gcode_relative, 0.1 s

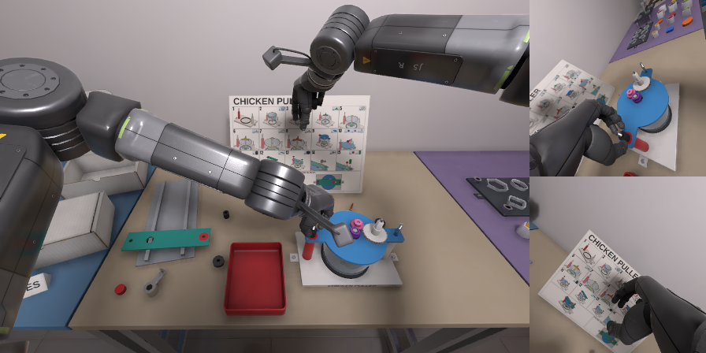R 600 -40 284, 5 1 -100, 98 18 5, 30, tips 14 24 124, 24 69 126, 6 69 126, -10 40 66, -22 39 60. L 391 -74 134, 5 -3 -100, -76 65 -6, 19, tips 15 -31 124, 24 -64 125, 6 -64 125, -10 -42 58, -22 -41 52. Base. Camera 87 7 545, 75 6 -66, 8 -100 0

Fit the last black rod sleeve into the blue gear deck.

T1 G91 G1 X-0.3 Y0.6 Z-0.2 A0.0 B0.0 C0.0 S30.2
T2 G91 G1 X1.0 Y7.6 Z9.8 A0.0 B0.0 C-0.5 S24.0
T2 M100 (thumb) -0.1 1.9 1.0
T2 M100 (middle) 1.0 -0.2 1.0
T2 M100 (ring) 0.0 -0.1 1.5
T2 M100 (little) 0.4 0.5 1.1
